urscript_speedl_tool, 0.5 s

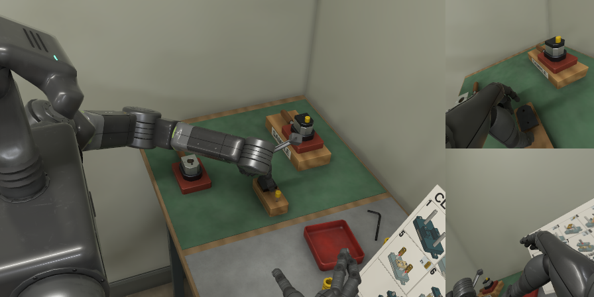R 151 676 506, 1 13 99, 93 -36 4, 96, tips 15 -12 123, 21 106 124, 4 106 125, -13 107 122, -28 104 102. L 115 893 955, 29 95 11, 33 0 -94, 45, tips 16 -6 124, 15 -88 125, 6 -43 74, -10 -40 66, -21 -39 60. Base. Camera 955, 0 64 77, 100 0 0

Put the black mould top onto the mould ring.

speedl(in_tool([0.000, 0.000, 0.000, 0.00, 0.00, 0.00]), a=5) # right
rq_move(0) # right
set_thumb([0.000, 0.000, 0.000]) # right
set_index([0.000, 0.000, 0.000]) # right
set_middle([0.000, 0.000, 0.000]) # right
set_ring([0.000, 0.000, 0.000]) # right
set_little([0.000, 0.000, 0.000]) # right
speedl(in_tool([0.000, 0.000, 0.026, 0.00, 0.00, 0.00]), a=5) # left
rq_move(135) # left
set_thumb([0.000, 0.000, 0.000]) # left
set_index([0.000, 0.000, 0.000]) # left
set_middle([0.000, 0.000, 0.000]) # left
set_ring([0.000, 0.000, 0.000]) # left
set_little([0.000, 0.000, 0.000]) # left
set_base([0.000, 0.000, 0.000])
